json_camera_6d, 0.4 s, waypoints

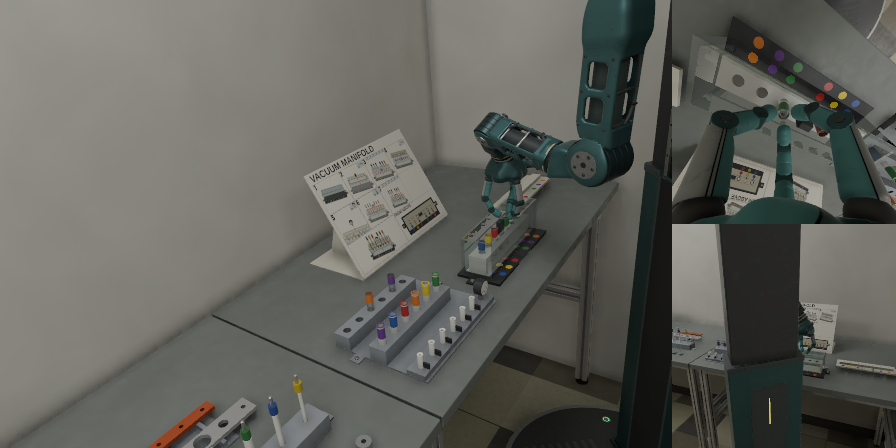R 432 -32 1300, 14 90 41, -63 40 -66, 21, tips 0 -19 152, 16 9 152, -16 9 152. Base. Camera 674, -15 -90 -41
{"arm": {"position": [0.432, -0.032, 1.300], "rotation": [0.760, 0.167, -0.628, -0.635, 0.400, -0.661], "gripper": 0.021, "thumb": [0.000, -0.019, 0.152], "index": [0.016, 0.009, 0.152], "middle": [-0.016, 0.009, 0.152]}, "base": [0.000, 0.000, 0.000]}

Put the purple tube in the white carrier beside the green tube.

{"arm": {"position": [0.420, -0.055, 1.284], "rotation": [0.765, 0.164, -0.623, -0.628, 0.401, -0.666], "gripper": 0.026, "thumb": [0.000, -0.022, 0.152], "index": [0.018, 0.010, 0.152], "middle": [-0.019, 0.011, 0.152]}, "base": [0.000, 0.000, 0.000]}
